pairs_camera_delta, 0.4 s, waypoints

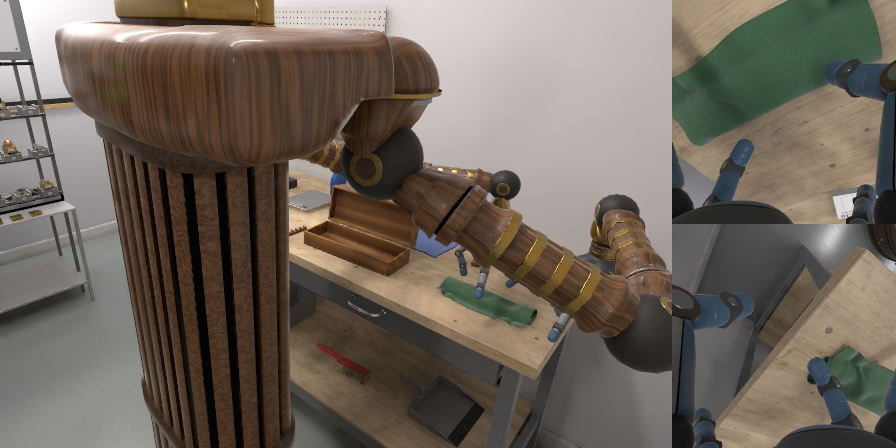R 596 234 1074, -4 91 40, -61 -34 72, 84, tips 0 -52 179, 146 0 158, 0 52 179, -146 0 158. L 443 154 1310, -4 91 40, -90 -21 39, 108, tips 0 63 179, 146 0 157, 0 -64 179, -146 0 158. Base. Camera 724, 3 -92 -40

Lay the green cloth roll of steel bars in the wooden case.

R: position x=-15 y=-8 z=+34 rotation rx=-0.6 ry=+14.5 rz=+6.2 grip=+1 thumb thumb_x=+0 thumb_y=+0 thumb_z=+0 index index_x=-1 index_y=+0 index_z=+1 middle middle_x=+0 middle_y=+0 middle_z=+0 ring ring_x=-1 ring_y=+0 ring_z=+0 | L: position x=-24 y=-6 z=+14 rotation rx=+0.8 ry=-23.5 rz=-10.4 grip=-28 thumb thumb_x=+0 thumb_y=-12 thumb_z=-1 index index_x=+0 index_y=+0 index_z=+0 middle middle_x=+0 middle_y=+14 middle_z=-1 ring ring_x=+2 ring_y=+0 ring_z=+1 | base forward=+0 left=+0 turn_left=+0.0
